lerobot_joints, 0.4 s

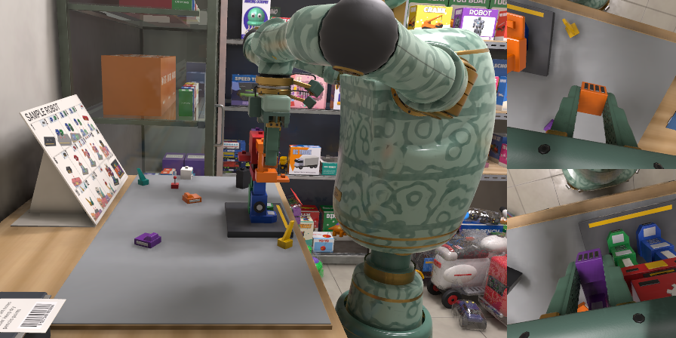R joints 111 32 -104 136 -112 92 -107, 300 -101 169, -1 0 -100, -3 100 0, 27. L joints 115 50 -98 133 -110 105 -129, 341 179 222, 1 0 -100, -3 100 0, 27. Torso joints 354. Base. Camera 436 1020 416, -7 -97 -25, -100 6 5
{"right_j1.pos": 111.4, "right_j2.pos": 31.6, "right_j3.pos": -103.7, "right_j4.pos": 135.9, "right_j5.pos": -111.9, "right_j6.pos": 92.0, "right_j7.pos": -107.0, "right_grip.pos": 24, "left_j1.pos": 114.6, "left_j2.pos": 49.6, "left_j3.pos": -97.7, "left_j4.pos": 133.2, "left_j5.pos": -110.3, "left_j6.pos": 104.8, "left_j7.pos": -128.8, "left_grip.pos": 25, "t1.pos": 353.7, "forward.pos": 0.0, "left.pos": 0.0, "turn_left.pos": 0.0}

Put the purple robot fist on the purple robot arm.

{"right_j1.pos": 111.6, "right_j2.pos": 31.9, "right_j3.pos": -103.4, "right_j4.pos": 136.3, "right_j5.pos": -111.9, "right_j6.pos": 92.0, "right_j7.pos": -106.8, "right_grip.pos": 38, "left_j1.pos": 114.6, "left_j2.pos": 49.6, "left_j3.pos": -97.7, "left_j4.pos": 133.2, "left_j5.pos": -110.3, "left_j6.pos": 104.7, "left_j7.pos": -128.8, "left_grip.pos": 0, "t1.pos": 354.0, "forward.pos": -0.1, "left.pos": -0.1, "turn_left.pos": 0.0}
